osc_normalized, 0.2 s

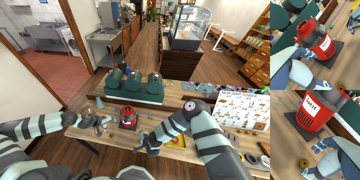R 352 15 850, -4 20 -98, 98 21 0, 49, tips 12 8 104, 20 70 105, 5 70 105, -8 34 55. L 369 226 948, -8 -17 -98, -92 39 1, 68, tips 13 1 104, 20 -79 106, 5 -80 105, -8 -34 55. Base. Head 10 45. Camera 135 16 1564, 69 12 -71, 17 -98 0

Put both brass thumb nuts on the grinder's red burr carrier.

[-0.001, 0.002, 0.000, 0.000, 0.000, 0.000, -0.23, 0.000, 0.000, 0.000, 0.000, 0.000, 0.000, 0.000, 0.000, 0.000, 0.000, 0.000, 0.000, -0.055, 0.046, -0.273, -0.008, -0.001, 0.123, -0.69, 0.000, 0.000, 0.000, 0.000, 0.000, 0.000, 0.000, 0.000, 0.000, 0.000, 0.000, 0.000, 0.000, 0.000, 0.000, 0.000, 0.000]
